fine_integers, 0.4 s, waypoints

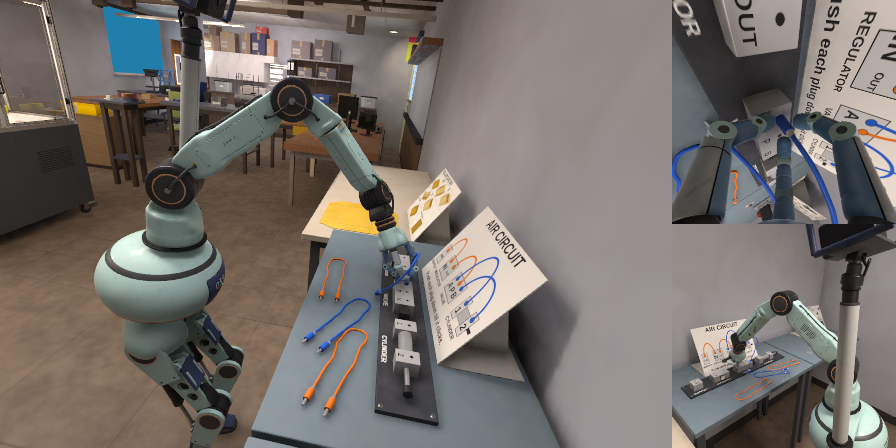R 627 -52 74, 42 -40 -82, 59 -57 57, 24, tips 0 -20 146, 18 10 146, -17 10 146. Base. Camera 351 -835 572, 7 91 -41, 99 -3 10
62746,-5212,7373,23602,9962,3227,2417,0,-1968,14607,1759,1039,14630,-1739,1016,14608,0,0,0

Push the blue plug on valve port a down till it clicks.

62315,-4820,8043,23703,9980,3233,3145,0,-2371,14634,2059,1139,14730,-2083,1209,14688,-5,7,1
